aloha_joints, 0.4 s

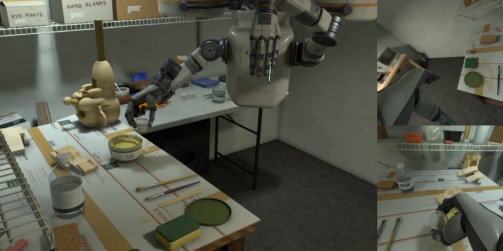R joints 6 47 8 131 17 -100 95, 438 -358 142, 53 15 -84, 30 -95 2, 32, tips 15 22 125, 24 69 125, 6 69 125, -10 41 59, -21 41 54. L joints 116 9 -75 62 74 -97 51, 531 2 376, 0 0 -100, -100 0 0, 96, tips 15 12 123, 21 -106 124, 4 -106 125, -13 -107 122, -28 -104 102. Torso joints 622. Camera 1551 23 615, -91 -18 -38, -20 98 0
[2.022, 0.152, -1.302, 1.089, 1.288, -1.688, 0.895, 1.00, 0.015, 0.012, 0.123, 0.021, -0.106, 0.124, 0.004, -0.106, 0.125, -0.013, -0.107, 0.122, -0.028, -0.104, 0.102, 0.112, 0.823, 0.147, 2.286, 0.301, -1.740, 1.653, 0.33, 0.015, 0.022, 0.125, 0.024, 0.069, 0.125, 0.006, 0.069, 0.125, -0.010, 0.041, 0.059, -0.021, 0.041, 0.054, 0.622]

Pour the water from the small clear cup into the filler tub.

[2.022, 0.151, -1.302, 1.089, 1.288, -1.688, 0.895, 1.00, 0.015, 0.012, 0.123, 0.021, -0.106, 0.124, 0.004, -0.106, 0.125, -0.013, -0.107, 0.122, -0.028, -0.104, 0.102, -0.084, 0.935, 0.386, 2.198, 0.467, -1.623, 1.348, 0.18, 0.015, 0.029, 0.124, 0.023, 0.065, 0.124, 0.006, 0.067, 0.125, -0.010, 0.042, 0.059, -0.021, 0.041, 0.054, 0.622]
